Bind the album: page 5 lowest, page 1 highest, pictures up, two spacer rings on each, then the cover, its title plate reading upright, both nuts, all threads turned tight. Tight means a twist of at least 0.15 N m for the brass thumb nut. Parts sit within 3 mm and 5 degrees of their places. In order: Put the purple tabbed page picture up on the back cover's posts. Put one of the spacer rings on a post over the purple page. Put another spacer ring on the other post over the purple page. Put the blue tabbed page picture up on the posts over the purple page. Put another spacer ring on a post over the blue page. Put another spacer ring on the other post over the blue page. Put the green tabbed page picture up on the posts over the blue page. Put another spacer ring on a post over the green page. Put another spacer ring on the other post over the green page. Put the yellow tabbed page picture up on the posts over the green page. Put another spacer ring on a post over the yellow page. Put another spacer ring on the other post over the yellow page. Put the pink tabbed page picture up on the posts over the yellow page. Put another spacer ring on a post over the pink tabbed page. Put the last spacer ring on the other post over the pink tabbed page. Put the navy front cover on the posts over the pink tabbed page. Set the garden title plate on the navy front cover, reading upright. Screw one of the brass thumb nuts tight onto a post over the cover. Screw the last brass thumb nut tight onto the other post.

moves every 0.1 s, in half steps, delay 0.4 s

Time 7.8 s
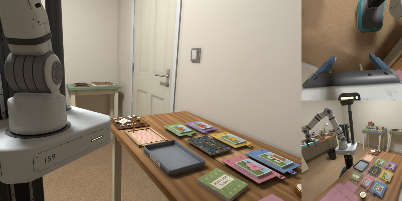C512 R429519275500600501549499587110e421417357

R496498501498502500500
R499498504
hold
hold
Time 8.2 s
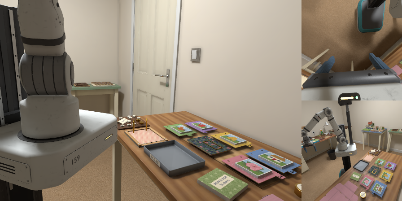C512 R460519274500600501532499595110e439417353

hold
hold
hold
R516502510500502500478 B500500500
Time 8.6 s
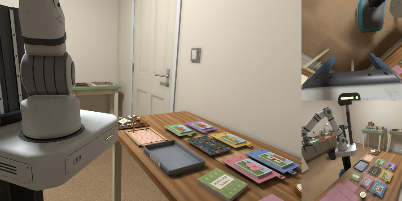C512 R460519274500600500533500595110e440416353

R536502521500504500500
R557504535500504500500
R574506543500506500500
R586508552500508500500
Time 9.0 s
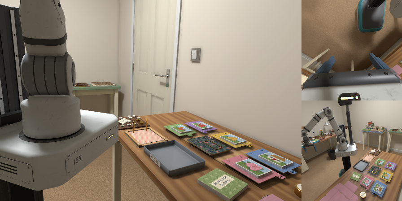C512 R461520275500600500533500594110e440416353

R591510558500508498500
R590510562500508498500
R589510564500510498500
R588510568500510498500
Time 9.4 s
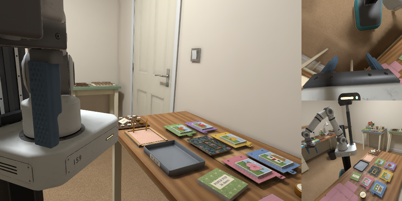C512 R474521282499600500537501593088e443416356

R586512569500508498500
R583514572502508500500
R580514574502510500500
R578514577500510498500
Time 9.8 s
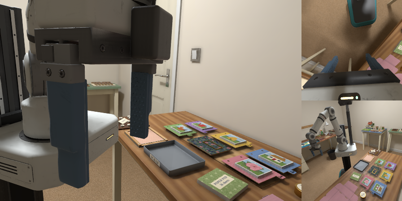C512 R493523295499600499543501590088e447416359

R575514581500508498500
R572516582502508499500
R572516584502508499500
R567516585500510498500
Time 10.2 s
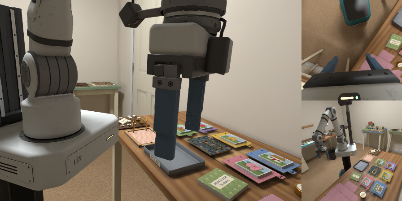C512 R511526311499600500549501587088e453416362

R564516588500510498500
R562516590502508499500
R562518592502508500500
R557518593500510500500
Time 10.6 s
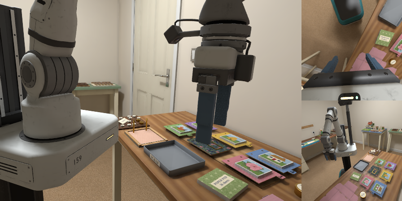C512 R527529328499600500555501584088e460417364

R555518594500510498500
R550516595502508499500
R548516597502508499500
R545518598500508498500
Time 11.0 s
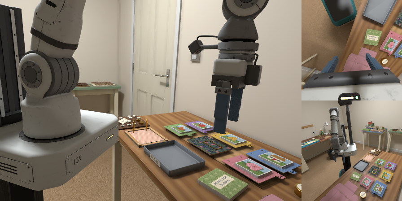C512 R540533347499600500560501580088e468419369

R543520599500508498500
R541520601502508500500
R536520602502510500500
R534518603502510500500
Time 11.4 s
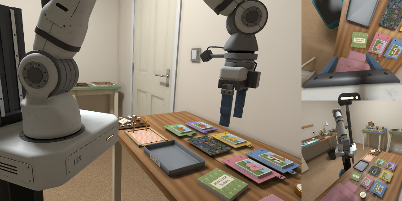C512 R551537368500600500565501576088e476422375

R529518604500508498500
R528520604500508498500
R523520605502508500500
R521520606502508500500
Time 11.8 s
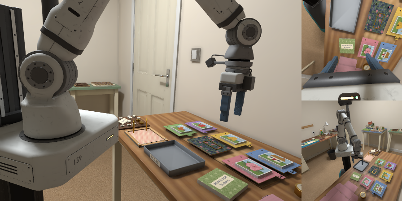C512 R560541390499600500571501571088e485427383

R519520606500510498500
R514520607500510498500
R511520606502508500500
R506520607502508500500
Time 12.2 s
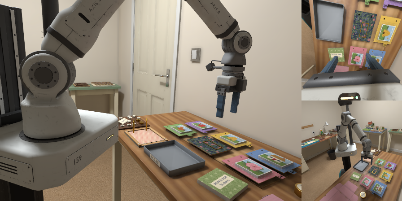C512 R566545412499600500575501566088e492433393

R504522606502508499500
R502522608500508498500
R498522607500510500500
R496522608502510500500
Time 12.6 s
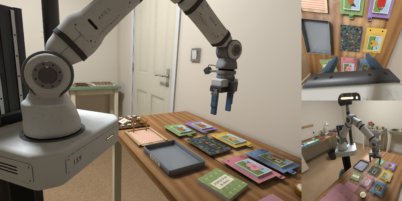C512 R569550435499600500579501561088e497440405

R492522605502508500500
R488522604500508500500
R486524606500508500500
R484528605502508499500
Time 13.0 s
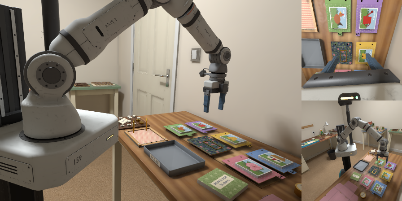C512 R570555462500600500584500555088e501451420

R483532599502508499500
R486538581
R491544562500502500500
R496542534
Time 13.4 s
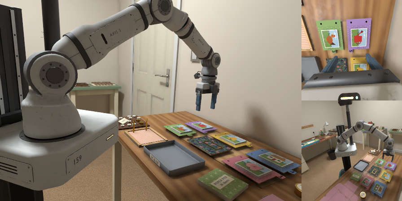C512 R568560482500600499587501550088e501459430

R499534512
R500518502
hold
hold
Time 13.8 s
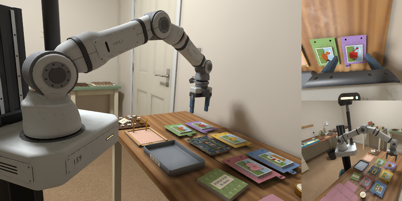C512 R565569498500600499588500547088e502474442

hold
hold
R502518500
R506536501
R509548504
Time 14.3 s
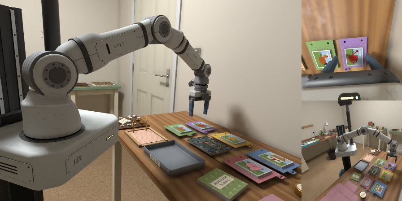C512 R565572498500600500588500547088e502475442

R509550504
R505542503
R502530500
R500514500
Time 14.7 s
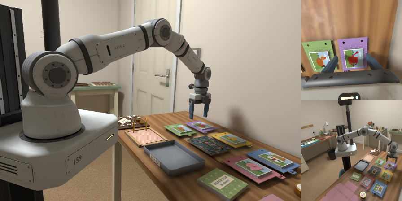C512 R566577499500600500588500547088e503478443

R498504500
hold
hold
R500498500500500500477
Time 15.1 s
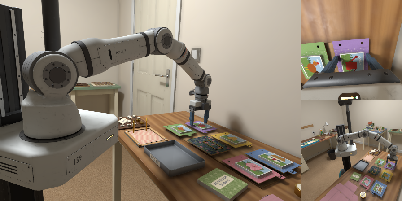C512 R567585499500600500588500547088e505485444

hold
hold
hold
hold
R500500500
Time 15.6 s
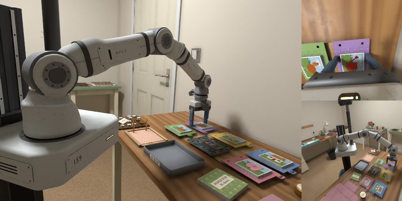C512 R567585499500600500588500547088e505485444

R500498500
R500484500
R497466497
R481456487
R463456476
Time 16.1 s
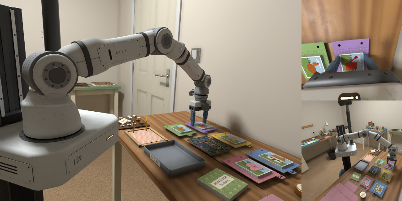C512 R567585499500600500588500547073e505485444

R441458465
R423464454
R414472449
R412480447
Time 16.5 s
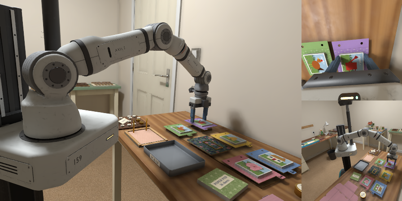C512 R565579498500600500588500547073e503479443

R411482445
R411482445
R410482447
R412484447
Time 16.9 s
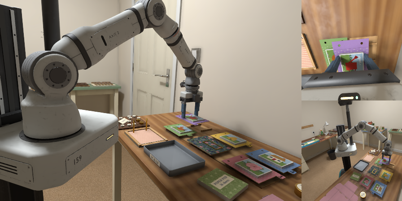C512 R550572489501600500588499547073e495459438

R412484447
R410482447
R412484447
R416486448
